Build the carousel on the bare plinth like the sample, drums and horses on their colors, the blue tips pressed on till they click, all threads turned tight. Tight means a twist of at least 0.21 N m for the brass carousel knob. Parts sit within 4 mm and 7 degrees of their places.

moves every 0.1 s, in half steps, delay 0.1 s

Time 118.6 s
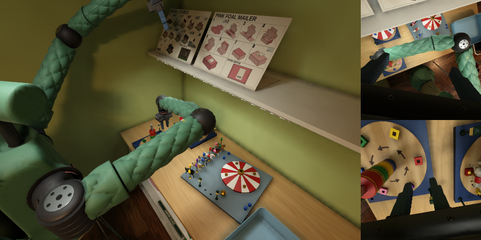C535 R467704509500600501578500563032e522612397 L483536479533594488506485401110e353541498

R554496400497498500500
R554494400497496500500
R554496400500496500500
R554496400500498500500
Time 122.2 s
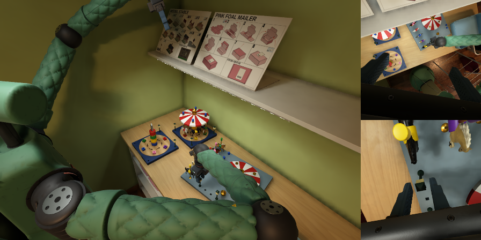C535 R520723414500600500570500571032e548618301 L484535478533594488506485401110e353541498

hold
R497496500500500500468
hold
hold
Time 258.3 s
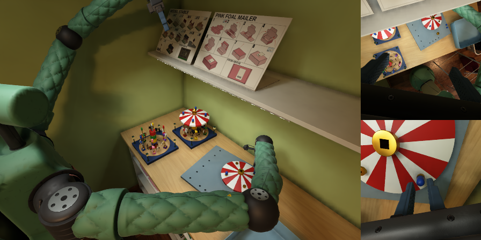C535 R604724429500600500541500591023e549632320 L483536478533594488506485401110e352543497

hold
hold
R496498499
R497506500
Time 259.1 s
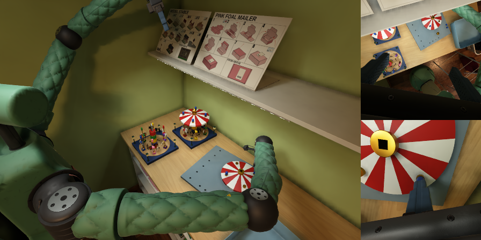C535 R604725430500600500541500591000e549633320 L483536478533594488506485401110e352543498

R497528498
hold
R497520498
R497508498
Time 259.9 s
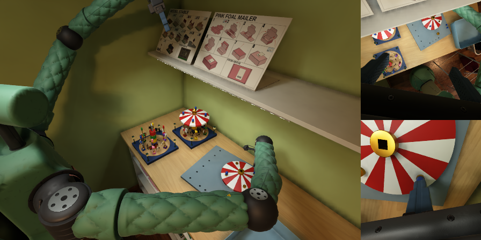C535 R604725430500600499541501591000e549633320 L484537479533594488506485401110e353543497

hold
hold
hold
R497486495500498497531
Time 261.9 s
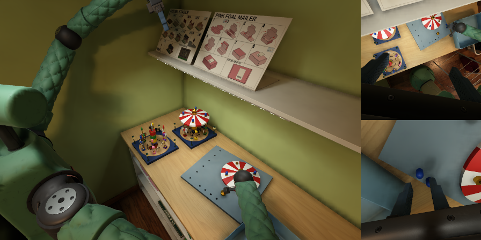C535 R576727378524597503489500599031e536630260 L483536478533594488506485401110e353543498

hold
R496514499
R496532499
R497536498
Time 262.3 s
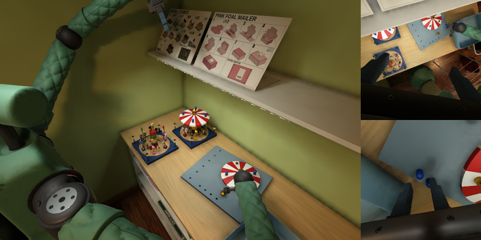C535 R576729378524597503490500599031e536630260 L483537478533594488506485401110e353543498

R498528499
R497514500
hold
hold
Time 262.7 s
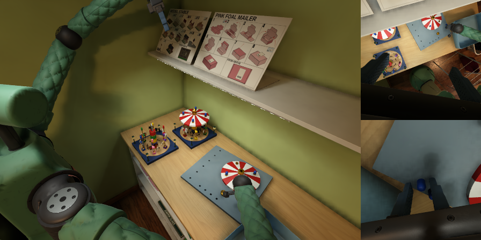C535 R576736378524597503490500599031e537632262 L484537478533594488506485401110e353543498

R498494499500498500469
hold
R497496500
hold
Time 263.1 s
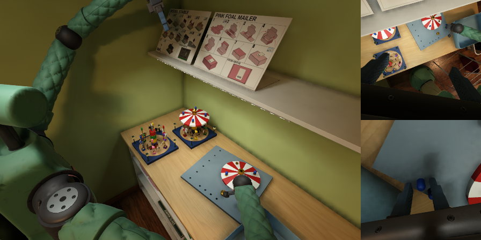C535 R576735378524597503489500599023e537632262 L483536478533594488506485401110e352543498

hold
hold
R497488500
R497474500
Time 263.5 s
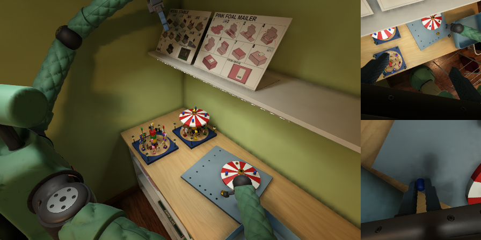C535 R576735378524597503489500599015e537632262 L483537478533594488506485401110e353543498

R502456517
R508446545e521486547
R513450571
R516462589
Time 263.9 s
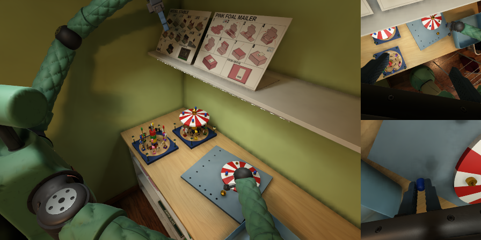C535 R578725387524597503489500599015e540629268 L483536478533594488506485401110e352543498

R518472596
R519478595
R514490572
R504512537e516500561
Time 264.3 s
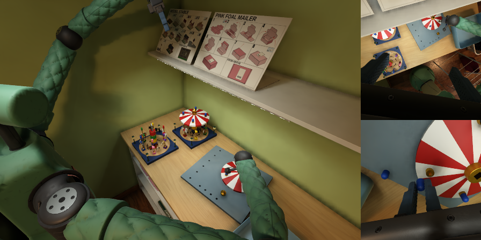C535 R583722406524597502489500599015e545628286 L484537479533594488506485401110e353543498

R498518512e507504536
R499508502
hold
hold
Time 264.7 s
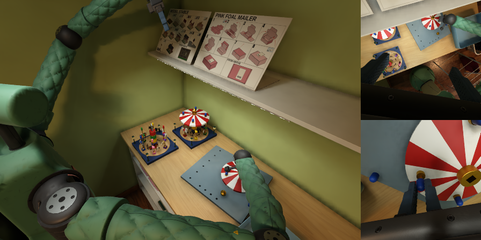C535 R583725408524597503489500599015e546628288 L483536478533594488506485401110e352543498

hold
hold
R499498502
R499500502
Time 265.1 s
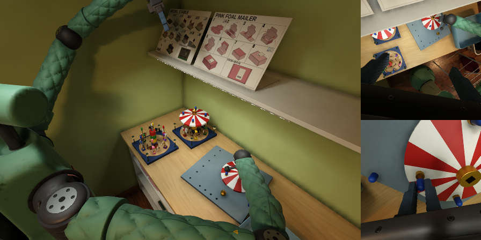C535 R583725408524597503489500599015e546628289 L483537478533594488506485401110e352543498

R497504500
R497506500
R497506500
R497504500
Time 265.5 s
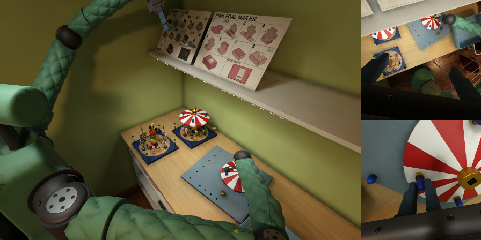C535 R583727408524597503489500599015e546629289 L483536478533594488506485401110e352543498

R497504500
R497504500
R497504500
R497496500
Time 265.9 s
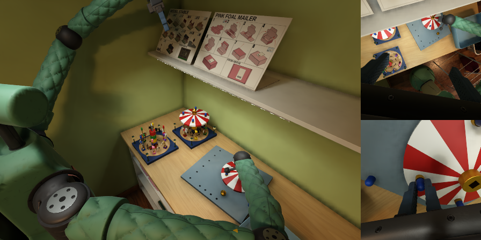C535 R583728408524597503489500599015e546629290 L483536478533594488506485401110e352543498

hold
R498496499
hold
hold
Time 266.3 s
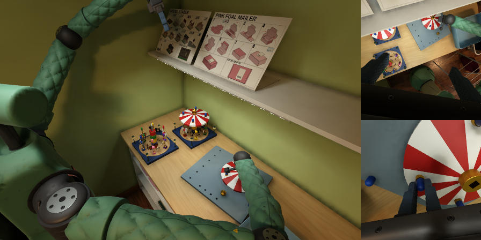C535 R583728408524597503489500599015e546629290 L484537478533594488506485401110e353543498

hold
R496496499500500500510
R496494499499502502508
R496488499497502513500
R496480499497500526500
R496476499496500530500
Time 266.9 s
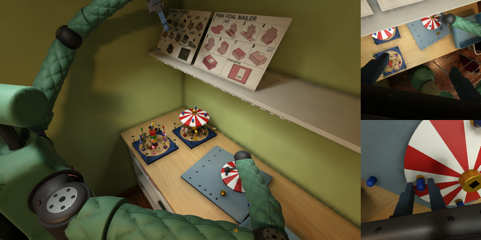C535 R583727408520598502490500599023e546629290 L483536478533594488506485401110e352543498

R494478501496500530500
R494484501498500519500
hold
hold
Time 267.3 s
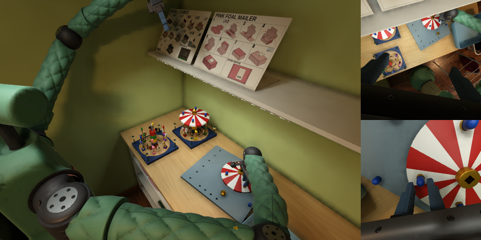C535 R582724408500600500489500599023e546629292 L484537478533594488506485401110e352543498

R498496499500500500477
hold
hold
hold
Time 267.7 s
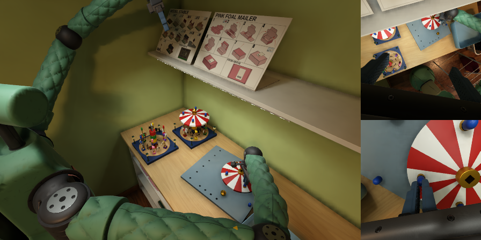C535 R583724408500600500489500599000e546629292 L483536478533594488506485401110e352543498

R497498500
R496504499
R496508499
R497512500
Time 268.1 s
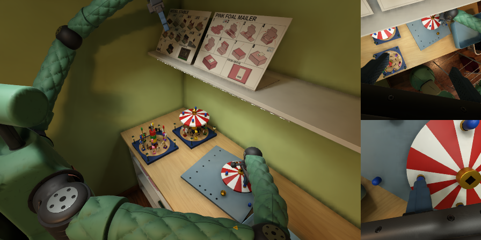C535 R582725408500600500489500599000e547629293 L483537478533594488506485401110e352543498

R498516499
R497522498
R497526498
hold
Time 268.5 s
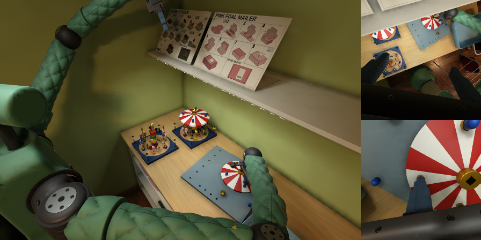C535 R583725408500600500490500599000e547630293 L483536478533594488506485401110e353543498

R497524498
R497514498
R497502498
R497490498
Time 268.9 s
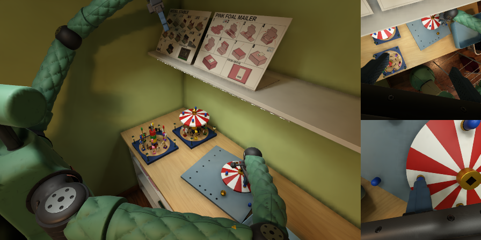C535 R583725408500600500489500599000e547630293 L483537478533594488506485401110e353543498

R496480499
hold
R494486498
hold
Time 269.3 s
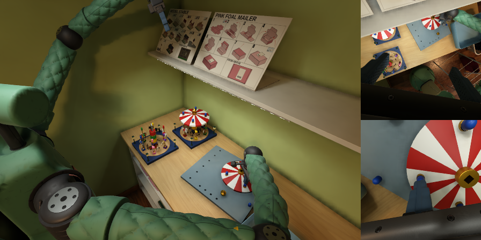C535 R583723408500600500489500599000e546629292 L484537478533594488506485401110e353543498

R497494500
R498494499500502500531
R499484492500504497500
R500474477501508493500e499488489
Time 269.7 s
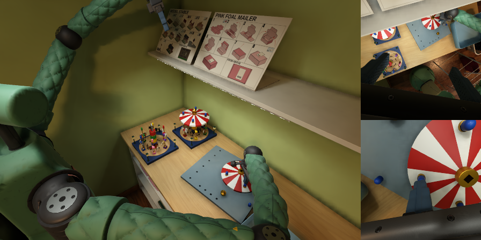C535 R582722407501600500491501600006e546629291 L484537478533594488506485401110e352543498

R500484449501516486500
R497500421502522478500
R498510409500526474500
R500514410499526476500
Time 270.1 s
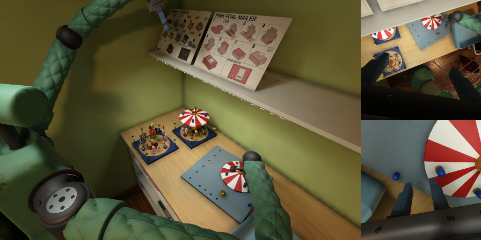C535 R583721395513599500504500600031e544627280 L483536478533594488506485401110e352543498

R501524434498518483500
R500530462497510490500
R498520483
R497506495500502497500
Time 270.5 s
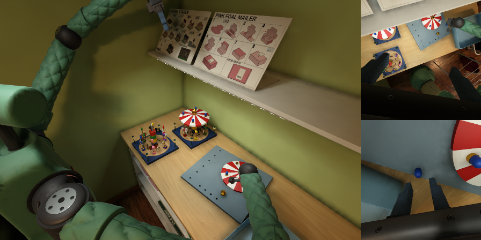C535 R583727383523597496515500599031e540629270 L483536478533594488506485401110e352543498

hold
R496494499500500500500
hold
R497498500
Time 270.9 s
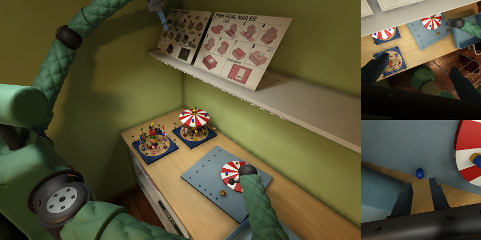C535 R583727382524597496516500599031e540630269 L483536478533594488506485401110e352543498

R497516500
R497534500
R497536500
R496528499
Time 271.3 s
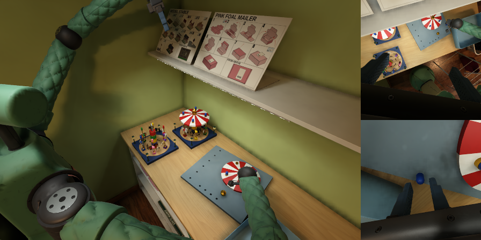C535 R583732382524597496516500599031e540631270 L483536478533594488506485401110e353543498

R496514499
hold
hold
R497496498500498500469
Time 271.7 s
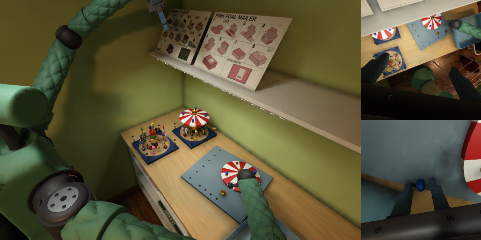C535 R583736382524597496516500599031e541632271 L483536478533594488506485401110e352543498

R498496499
Re506498518
hold
R497494500
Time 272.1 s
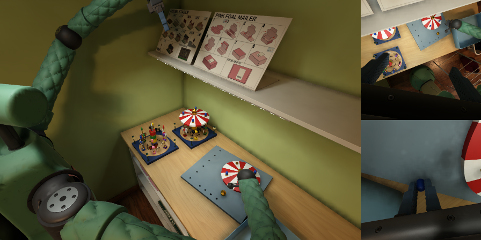C535 R583736382524597496515500599015e541632271 L483536478533594488506485401110e352543498

R497480500500502500500
R496460505500504500500
R497438520500508500500
R498426542500514500500
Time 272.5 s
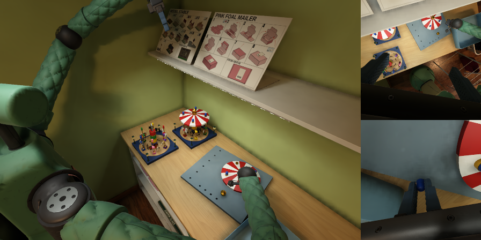C535 R583730383523597496517500599015e540631271 L483537478533594488506485401110e352543498

R497438569500520500500e526486577
R496458592498520499500e530486603
R496474602498518499500e529494615
R498480603500518500500e525500614
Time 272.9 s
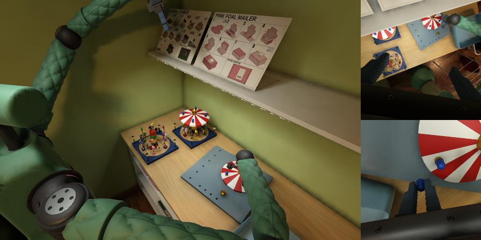C535 R583719400523597492530500595015e544627283 L483536478533594488506485401110e352543498

R497482600501520498500e519502617
R496480599501520498500e515502616
R495478600501520498500e510504623
R495480603500520500500e505504626
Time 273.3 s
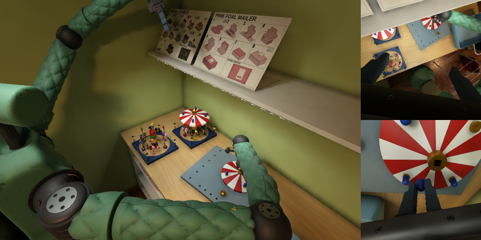C535 R583716425521597489546500589015e549626311 L483536478533594488506485401110e352543498

R496484602500518500500e500508622
R497490600501518498500e494514623
R497518584501518498500e490522612
R496546563501516498500
